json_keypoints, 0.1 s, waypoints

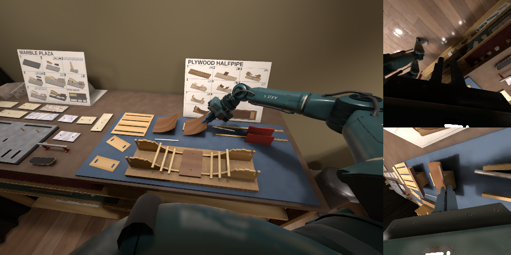R 564 -214 932, 24 58 -78, -29 -72 -63, 2. L 303 444 1012, 0 0 -100, 98 19 0, 18. Base. Head -15 45. Camera 108 -21 1380, 68 -19 -71, -26 -96 0
{"right": {"points": [535.5, -284.0, 1025.4, 567.1, -206.1, 939.0, 560.5, -222.1, 925.1]}, "left": {"points": [303.2, 444.4, 1132.5, 321.6, 447.5, 1012.4, 284.2, 440.3, 1012.5]}, "base": [0.0, 0.0, 0.000], "head": [-0.267, 0.784]}

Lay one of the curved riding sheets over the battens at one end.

{"right": {"points": [536.5, -282.6, 1034.7, 566.8, -206.8, 946.2, 560.8, -221.4, 933.9]}, "left": {"points": [303.3, 444.4, 1132.5, 321.6, 447.5, 1012.4, 284.3, 440.3, 1012.5]}, "base": [0.1, 0.1, 0.000], "head": [-0.263, 0.784]}
